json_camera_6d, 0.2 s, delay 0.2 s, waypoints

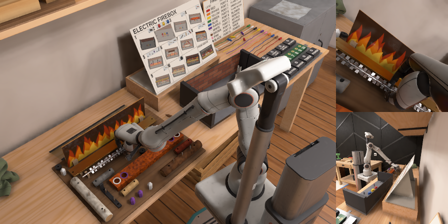R -213 173 1520, -20 57 80, -67 -67 31, 6, tips 20 48 176, 22 88 178, 9 63 91, -14 58 81, -31 59 73. Base. Camera 1199, 0 -73 -68
{"arm": {"position": [-0.213, 0.173, 1.520], "rotation": [-0.709, 0.475, -0.521, -0.675, -0.672, 0.306], "gripper": 0.006, "thumb": [0.020, 0.048, 0.176], "index": [0.022, 0.088, 0.178], "middle": [0.009, 0.063, 0.091], "ring": [-0.014, 0.058, 0.081], "little": [-0.031, 0.059, 0.073]}, "base": [0.000, 0.000, 0.000]}

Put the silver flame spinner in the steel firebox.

{"arm": {"position": [-0.213, 0.173, 1.519], "rotation": [-0.709, 0.479, -0.517, -0.674, -0.675, 0.300], "gripper": 0.000, "thumb": [0.022, 0.060, 0.173], "index": [0.023, 0.076, 0.175], "middle": [0.009, 0.064, 0.089], "ring": [-0.014, 0.060, 0.079], "little": [-0.030, 0.059, 0.072]}, "base": [0.000, 0.000, 0.000]}
